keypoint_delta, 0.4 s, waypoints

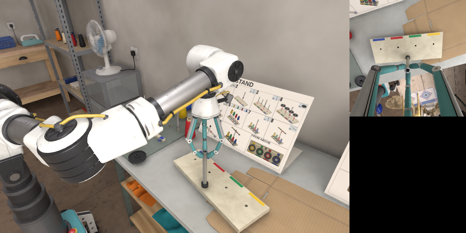R 67 458 550, 0 100 -1, -7 -1 -100, 12, tips 0 -12 198, 10 6 199, -11 7 198. Base. Camera 630, -3 50 87, 100 6 0

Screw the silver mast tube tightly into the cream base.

R500500501515499477485500522t500508497i485494494m511489495 B500500500
